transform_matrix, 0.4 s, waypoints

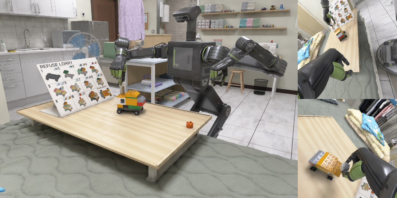R 569 -20 279, -3 0 -100, 80 60 -3, 16, tips 15 25 124, 15 65 125, 7 45 62, -10 43 56, -22 42 50. L 240 356 285, -1 0 -100, -64 76 0, 8, tips 15 -30 124, 15 -63 126, 6 -44 75, -10 -40 66, -22 -39 59. Base. Camera 1209 924 529, -63 -72 -29, -75 66 0
right matrix: -0.596 0.802 -0.033 0.569 0.803 0.596 -0.001 -0.020 0.019 -0.027 -0.999 0.279; gripper: 0.016; thumb: 0.015 0.025 0.124; index: 0.015 0.065 0.125; middle: 0.007 0.045 0.062; ring: -0.010 0.043 0.056; little: -0.022 0.042 0.050
left matrix: -0.765 -0.644 -0.009 0.240 -0.644 0.765 -0.003 0.356 0.008 0.004 -1.000 0.285; gripper: 0.008; thumb: 0.015 -0.030 0.124; index: 0.015 -0.063 0.126; middle: 0.006 -0.044 0.075; ring: -0.010 -0.040 0.066; little: -0.022 -0.039 0.059
base: 0.000 0.000 0.000

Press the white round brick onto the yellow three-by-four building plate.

right matrix: -0.592 0.805 -0.032 0.573 0.806 0.592 -0.005 -0.026 0.015 -0.029 -0.999 0.265; gripper: 0.001; thumb: 0.017 0.047 0.118; index: 0.018 0.045 0.118; ring: -0.010 0.044 0.055
left matrix: -0.765 -0.643 -0.009 0.239 -0.644 0.765 0.001 0.356 0.007 0.006 -1.000 0.285; index: 0.015 -0.064 0.125; middle: 0.006 -0.044 0.074; little: -0.021 -0.039 0.058
base: 0.000 0.000 0.001
